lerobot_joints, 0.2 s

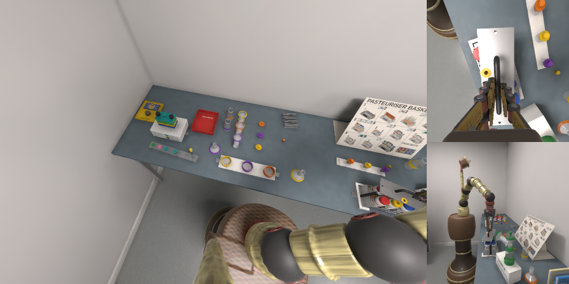R joints 58 37 21 61 0 62 -137, 421 -622 178, 0 0 -100, 98 -19 0, 11. Torso joints 280. Base. Camera 38 203 893, 45 15 -88, 30 -95 0
{"j1.pos": 57.9, "j2.pos": 36.6, "j3.pos": 20.6, "j4.pos": 60.9, "j5.pos": 0.1, "j6.pos": 61.7, "j7.pos": -136.9, "grip.pos": 8, "t1.pos": 279.8, "forward.pos": 0.0, "left.pos": 0.0, "turn_left.pos": 0.0}

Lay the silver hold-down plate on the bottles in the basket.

{"j1.pos": 57.9, "j2.pos": 36.7, "j3.pos": 20.5, "j4.pos": 60.8, "j5.pos": 0.0, "j6.pos": 61.7, "j7.pos": -144.7, "grip.pos": 0, "t1.pos": 279.9, "forward.pos": 0.0, "left.pos": -0.1, "turn_left.pos": 0.0}
